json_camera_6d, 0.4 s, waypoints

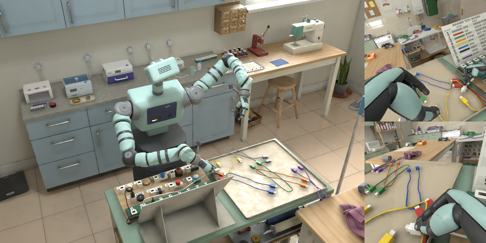R 173 250 1932, 58 25 78, 56 58 -59, 0, tips 12 32 104, 15 40 105, 6 37 56. L 305 -28 1985, -43 85 31, -41 -49 77, 15, tips 12 -20 104, 13 -59 105, 6 -36 62. Base. Camera 1320, -2 -84 -55
{"right": {"position": [0.173, 0.250, 1.932], "rotation": [0.598, -0.777, -0.197, 0.558, 0.580, -0.594], "gripper": 0.000, "thumb": [0.012, 0.032, 0.104], "index": [0.015, 0.040, 0.105], "middle": [0.006, 0.037, 0.056]}, "left": {"position": [0.305, -0.028, 1.985], "rotation": [-0.801, -0.204, -0.563, -0.413, -0.494, 0.766], "gripper": 0.015, "thumb": [0.012, -0.020, 0.104], "index": [0.013, -0.059, 0.105], "middle": [0.006, -0.036, 0.062]}, "base": [0.000, 0.000, 0.000]}

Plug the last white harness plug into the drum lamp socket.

{"right": {"position": [0.173, 0.243, 1.927], "rotation": [0.598, -0.777, -0.197, 0.558, 0.580, -0.593], "gripper": 0.000, "thumb": [0.013, 0.044, 0.100], "index": [0.017, 0.031, 0.101], "middle": [0.006, 0.038, 0.053]}, "left": {"position": [0.305, -0.028, 1.985], "rotation": [-0.800, -0.205, -0.563, -0.413, -0.493, 0.766], "gripper": 0.015, "thumb": [0.013, -0.020, 0.104], "index": [0.013, -0.059, 0.105], "middle": [0.005, -0.037, 0.061]}, "base": [0.000, 0.000, 0.000]}
